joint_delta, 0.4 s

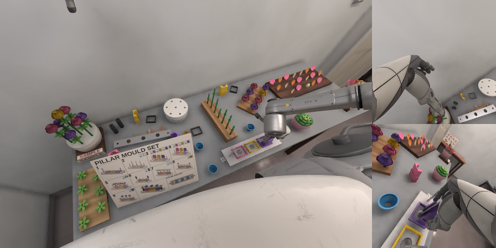R joints 28 85 -76 111 -145 75 -37, 326 -561 81, -2 -2 -100, 9 -100 2, 38, tips 12 12 134, 16 86 136, 7 47 74, -11 44 66. L joints 98 52 -59 111 76 -97 79, 637 78 642, 0 0 -100, -100 0 0, 104, tips 9 10 133, 25 -112 135, 6 -113 135, -11 -113 131. Torso joints 916. Base. Head -19 57. Camera 121 -25 781, 51 -17 -84, -32 -95 0

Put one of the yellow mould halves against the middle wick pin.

R501508501508503502499498t500502500i500501500m500501506r500499505 E500499
